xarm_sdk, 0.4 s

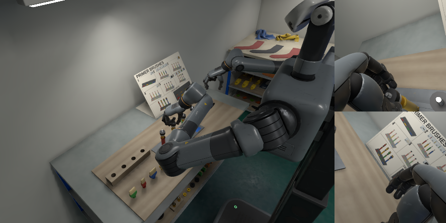R 476 -311 174, 1 0 -100, 94 35 0, 55, tips 16 10 124, 27 82 124, 6 82 124, -13 40 67. L 512 63 159, 0 -1 -100, -86 -51 1, 24, tips 17 -26 123, 25 -66 125, 6 -67 125, -13 -40 67. Camera 37 711 875, 48 -61 -63, -81 -58 -6
right.set_servo_cartesian([476.0, -311.4, 173.8, 179.8, 0.3, 110.2])
right.set_gripper_position(490)
right.move_thumb(16.5, 10.5, 123.6)
right.move_index(26.8, 82.4, 124.5)
right.move_middle(5.6, 82.3, 124.4)
right.move_ring(-13.1, 40.0, 66.6)
left.set_servo_cartesian([512.1, 63.2, 158.9, 179.6, -0.5, -59.6])
left.set_gripper_position(212)
left.move_thumb(17.0, -26.1, 123.3)
left.move_index(25.2, -66.1, 124.9)
left.move_middle(5.6, -67.1, 124.6)
left.move_ring(-13.1, -40.0, 66.7)

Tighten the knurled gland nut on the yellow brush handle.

right.set_servo_cartesian([475.7, -311.1, 173.6, 179.8, 0.4, 110.3])
right.set_gripper_position(487)
right.move_thumb(16.5, 11.4, 123.9)
right.move_index(26.4, 82.4, 124.5)
right.move_middle(5.6, 82.6, 124.5)
right.move_ring(-13.2, 39.8, 66.6)
left.set_servo_cartesian([512.0, 63.3, 158.6, 179.8, 0.0, -85.9])
left.set_gripper_position(45)
left.move_thumb(17.8, -40.3, 120.1)
left.move_index(24.2, -58.1, 122.9)
left.move_middle(5.6, -58.7, 122.7)
left.move_ring(-13.1, -40.1, 62.8)
